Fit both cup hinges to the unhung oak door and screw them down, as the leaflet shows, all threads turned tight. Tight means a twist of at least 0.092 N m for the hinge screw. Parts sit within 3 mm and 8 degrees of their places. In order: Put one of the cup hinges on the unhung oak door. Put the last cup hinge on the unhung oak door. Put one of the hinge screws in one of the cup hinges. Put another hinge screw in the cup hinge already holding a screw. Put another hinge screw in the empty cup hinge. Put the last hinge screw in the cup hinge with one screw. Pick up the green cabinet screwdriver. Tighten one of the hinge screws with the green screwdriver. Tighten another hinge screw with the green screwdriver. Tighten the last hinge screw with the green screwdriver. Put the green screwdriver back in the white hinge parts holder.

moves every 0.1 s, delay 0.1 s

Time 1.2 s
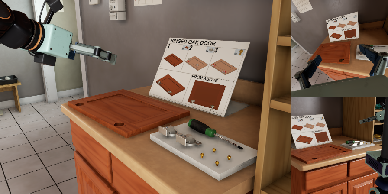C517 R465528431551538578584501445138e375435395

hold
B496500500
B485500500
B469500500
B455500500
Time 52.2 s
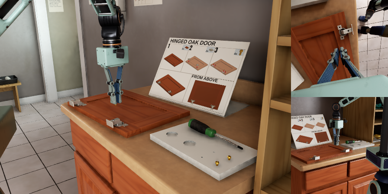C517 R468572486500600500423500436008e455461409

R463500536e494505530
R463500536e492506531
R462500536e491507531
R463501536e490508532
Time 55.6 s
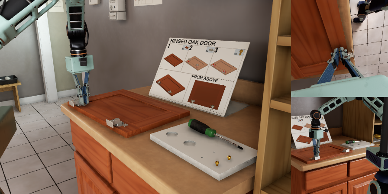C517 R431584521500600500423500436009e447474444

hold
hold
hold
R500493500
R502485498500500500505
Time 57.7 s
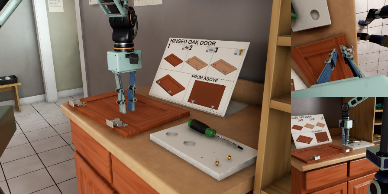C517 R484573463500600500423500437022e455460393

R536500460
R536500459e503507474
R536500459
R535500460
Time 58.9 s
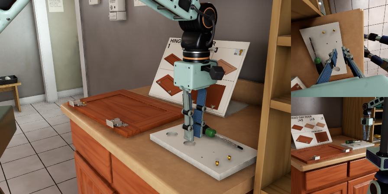C517 R531574411499600501423500436022e462473365

R525518472e511521493
R518519481
R509512491
R503504497
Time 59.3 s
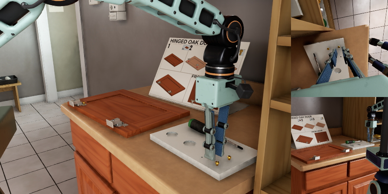C517 R541581400499600501423500436022e467483362

hold
R500500500
hold
hold
R500505500500500500496
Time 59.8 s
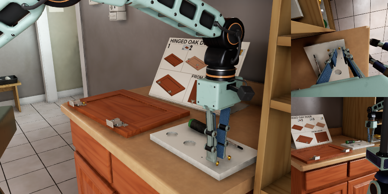C517 R541582400500600500423500436022e467483362

R500509500
R501509500
R501506500
R500503500
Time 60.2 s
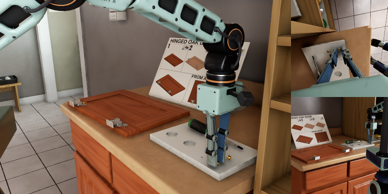C517 R542585400500600500423500436018e468484362

R499502500
hold
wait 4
R500500500500500500482
hold
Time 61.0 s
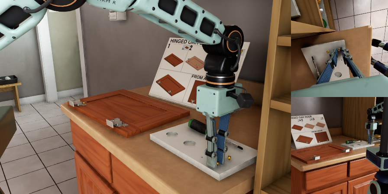C517 R541586400500600500423500436018e468485362

hold
hold
hold
hold
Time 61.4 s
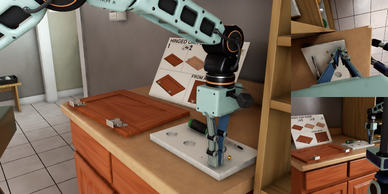C517 R541586400500600500423500436008e468485362

R500494500
R499487501
R493478507
R484473516
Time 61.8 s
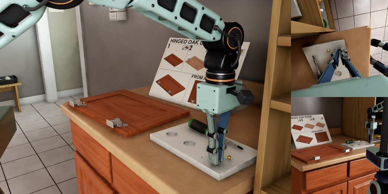C517 R541583400500600500423500436008e467483362

R474477527
R467487535
R465495538e491482510
R464498539e493485511
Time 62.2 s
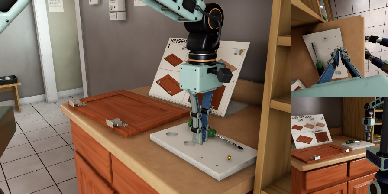C517 R531574410501600500423501436008e462473365

R463500539500500501500e493486513
R463500540e494486516
R464500538e494487516
R463500539e494488517
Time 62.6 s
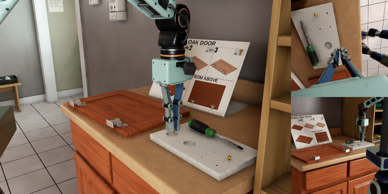C517 R515574427500600499423500437008e458466371

R462500539e495490519
R463499539500500500500e495491520
R464500538
R464500539
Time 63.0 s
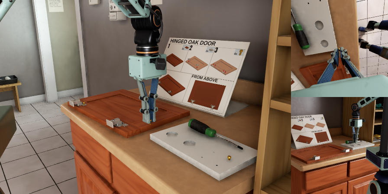C517 R498574444500600499423500437008e456461379

R464500540
R464501539
R464504538
R467508535
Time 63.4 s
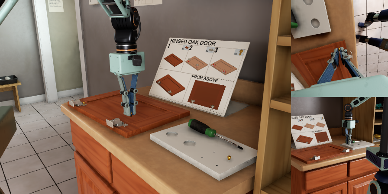C517 R482574460500600499423499437008e454459391

R474515527
R484518517501500500500
R492513509
R497505503
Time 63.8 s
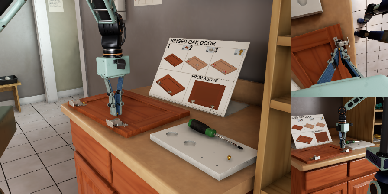C517 R471579472500600499423499437008e455460401

hold
hold
hold
R502504502
